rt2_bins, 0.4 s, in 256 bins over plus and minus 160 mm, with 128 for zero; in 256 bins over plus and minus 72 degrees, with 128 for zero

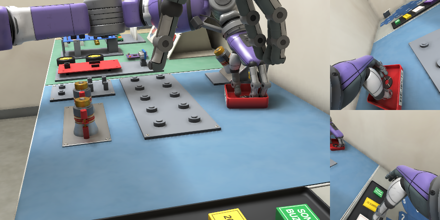R 450 -316 210, 0 0 -100, 100 0 0, 96, tips 15 -12 123, 21 106 124, 4 106 125, -13 107 122. L 679 106 12, 0 0 -100, -29 96 0, 43, tips 15 -17 124, 24 -75 125, 7 -76 125, -10 -43 57. Base. Camera 313 -708 302, 20 92 -34, 97 -22 -4

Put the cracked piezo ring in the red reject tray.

0 128 128 128 128 128 128 0 128 128 128 128 128 128 128 128 128 128 128 128 127 128 166 128 128 128 141 128 128 128 128 129 128 128 129 128 128 129 132 128 128 128
